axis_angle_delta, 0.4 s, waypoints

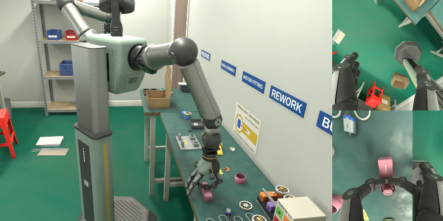R 33 -646 33, 0 -1 -100, -76 65 0, 4, tips 0 -14 129, 23 78 145, 0 8 131, -23 77 145. L 313 463 376, 0 0 -100, 0 -100 0, 126, tips 0 76 145, 23 -74 147, 0 -74 147, -23 -74 147. Base. Camera -759 -1164 727, 67 65 -35, 71 -71 4

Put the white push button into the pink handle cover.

right position: 0.4 -0.2 0.0; rotation: -0.01 -0.01 -1.00 0.5; gripper: 0.0; thumb: 0.0 0.6 -0.3; index: 0.0 0.1 -0.1; middle: 0.0 -0.9 -0.5; ring: 0.0 0.0 0.0
left position: 0.0 0.0 0.0; rotation: -0.30 -0.81 -0.51 0.1
base: 0.0 0.0 0.0
